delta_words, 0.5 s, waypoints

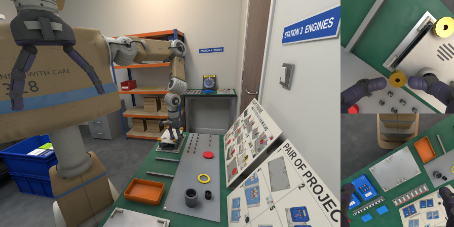R -227 59 319, 0 100 0, 75 0 66, 126, tips 0 -74 146, 0 74 147. L -1 437 758, 1 100 0, -43 0 90, 28, tips 0 23 130, 0 -22 130. Base. Camera 1287, -2 34 94, 100 7 0

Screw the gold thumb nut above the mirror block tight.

R right 0 tipaway 0 L right 1 ccw 61t500499500i500500500 B500500500
